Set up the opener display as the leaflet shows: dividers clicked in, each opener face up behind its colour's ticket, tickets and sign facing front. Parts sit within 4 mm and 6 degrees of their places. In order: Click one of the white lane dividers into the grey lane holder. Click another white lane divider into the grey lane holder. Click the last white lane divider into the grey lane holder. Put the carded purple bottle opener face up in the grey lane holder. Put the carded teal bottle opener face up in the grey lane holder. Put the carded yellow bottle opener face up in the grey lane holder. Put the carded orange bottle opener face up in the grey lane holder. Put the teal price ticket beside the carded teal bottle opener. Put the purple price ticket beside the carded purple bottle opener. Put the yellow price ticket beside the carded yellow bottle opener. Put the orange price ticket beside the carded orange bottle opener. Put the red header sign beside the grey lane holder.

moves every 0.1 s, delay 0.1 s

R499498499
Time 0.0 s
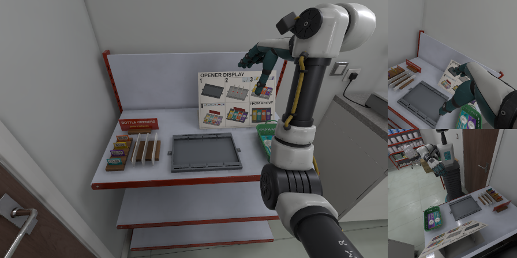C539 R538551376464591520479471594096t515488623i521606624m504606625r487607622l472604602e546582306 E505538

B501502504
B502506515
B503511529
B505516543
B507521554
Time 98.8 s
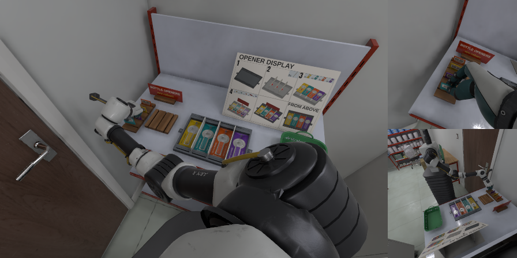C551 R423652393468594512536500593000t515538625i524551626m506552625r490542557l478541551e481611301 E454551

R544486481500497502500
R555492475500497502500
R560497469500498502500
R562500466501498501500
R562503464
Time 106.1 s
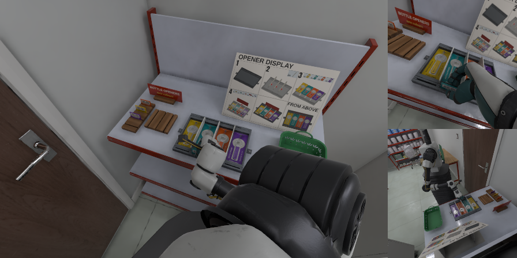C551 R502661353468593515541500591019t515530624i524564625m506563625r490540564l479539557e564622266 E454551

R496483501l500500501
R488477509502500501500
R476476519504500502500
R462484530506500503500
R451492537506501504500
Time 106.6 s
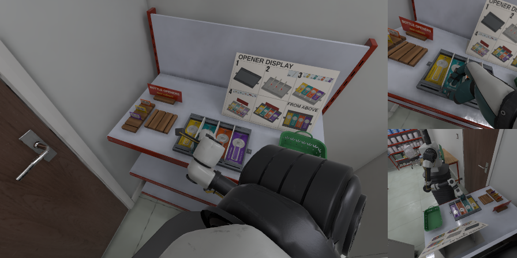C551 R497652358466592518541498591018t515530624i524564626m506563625r490540566l478539559e555626271 E454551

R445496541506500504500
R443496541505500504500
R444496541504499504500
R444496539503499504500
R444495539502499503500
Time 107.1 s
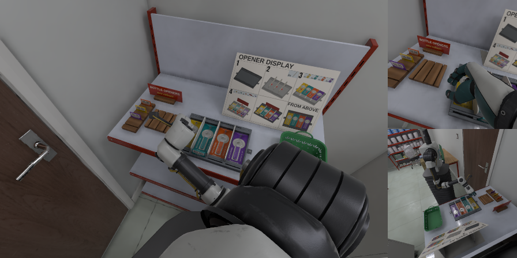C551 R473651376460588525542494591018t515530624i524564626m506563625r490540566l479539559e530632280 E454551

R443493538501498503500
R443492537500497502500
R444492535498497502500
R447491532497498502500
R453492528497498502500
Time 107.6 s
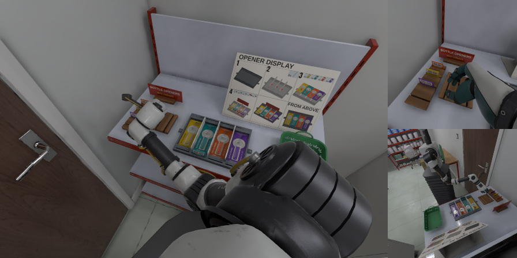C551 R443648397455587522538496592018t515530624i524564626m506563625r490540566l479539559e498622300 E454551

R467495519497498501500
R482498510
R493499503
hold
hold
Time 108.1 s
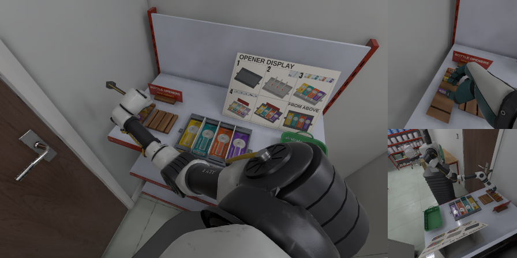C551 R430647404454587518536500593018t515530624i524564626m506563625r490540566l479539559e490615306 E454551

hold
hold
hold
R501499498
hold
hold
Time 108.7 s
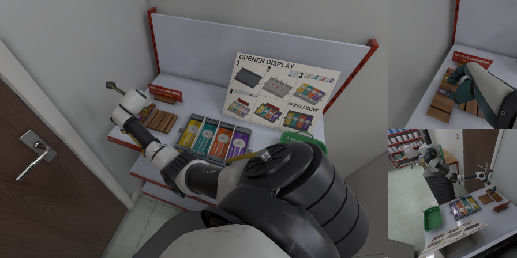C551 R430647404454587518536500593018t515530624i524564626m506563625r490540566l479539559e490615306 E454551

hold
R499507500
R496516501
R493523502
R491525502
R494522501
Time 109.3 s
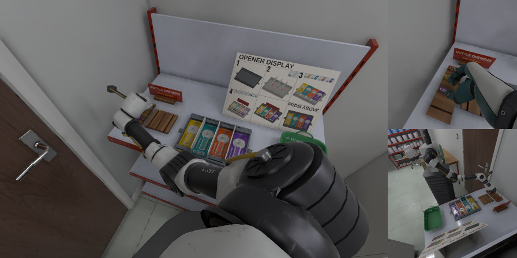C551 R429653404454587518536500593018t515530624i524564626m506563625r490540566l479539559e489614306 E454551

R497517499
R500508498500500501500
hold
hold
Rt500505500i500494500m500495500
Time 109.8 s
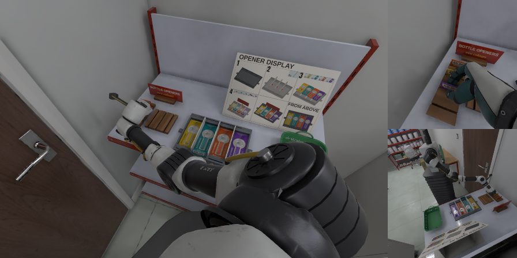C551 R428661405453587518536500593018t515530624i524564626m506563625r490540566l479539559e488613307 E454551

hold
Ri500493500m500494500
Rt500504500i500493500m500494500
R500498499t500504500i500493500m500494500
Rt500504500m500494499
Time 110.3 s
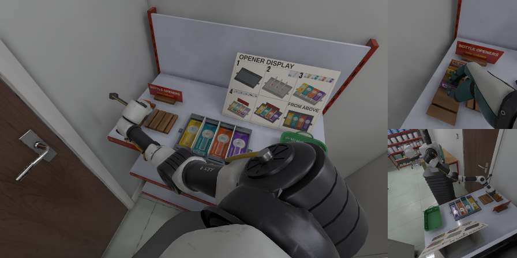C551 R428661405453586518536500593004t515536624i524555626m506555626r490540566l479539559e488613307 E454551

Rt500504500m500496500
Rt501504499i499496499m500498499
Rt501509497i498494498m499496498r500500498l500501498
Rt502515494i497492497m499494496r500500497l501500497
Rl501501497
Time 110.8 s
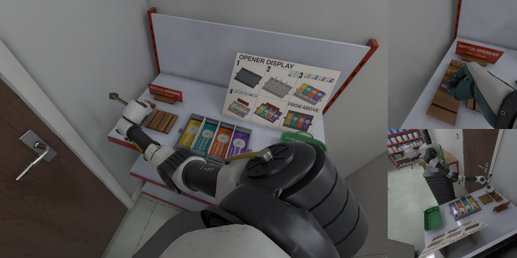C551 R428661405453586518536500593000t515538624i524551626m506552625r490541564l478539558e488613307 E454551

Rt502515495i498491497m499493497r500500497l501501498
Rr500500497l501501498
Rm500493497l500500498
R500497498r500500497l500500498
hold
